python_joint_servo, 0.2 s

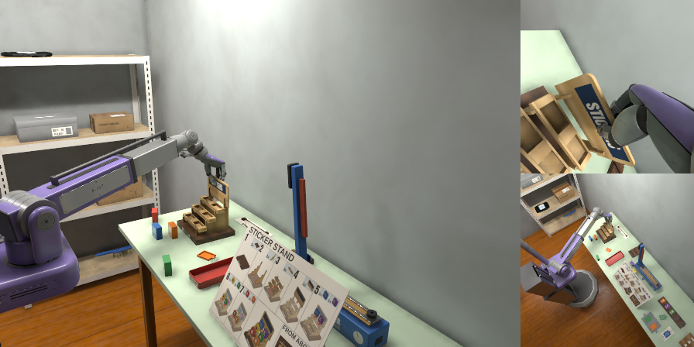R joints -21 98 202 -29 -71 10, 783 185 208, -4 -41 -91, 99 9 -9, 1, tips 15 39 123, 21 56 121, 4 54 123, -12 51 119, -28 52 107. Torso joints 616. Base. Camera -38 -1244 797, 56 76 -31, 81 -59 1
arm.servo_j([-0.367, 1.705, 0.202, -0.506, -1.245, 0.173])
arm.gripper.move(0.001)
arm.move_thumb(0.015, 0.039, 0.123)
arm.move_index(0.021, 0.056, 0.121)
arm.move_middle(0.004, 0.054, 0.123)
arm.move_ring(-0.012, 0.051, 0.119)
arm.move_little(-0.028, 0.052, 0.107)
torso.move(0.616)
base.move(0.000, 0.000, 0.000)

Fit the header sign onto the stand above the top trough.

arm.servo_j([-0.367, 1.700, 0.202, -0.507, -1.241, 0.176])
arm.gripper.move(0.000)
arm.move_thumb(0.015, 0.059, 0.114)
arm.move_index(0.020, 0.047, 0.119)
arm.move_middle(0.005, 0.046, 0.119)
arm.move_ring(-0.012, 0.049, 0.118)
arm.move_little(-0.028, 0.053, 0.107)
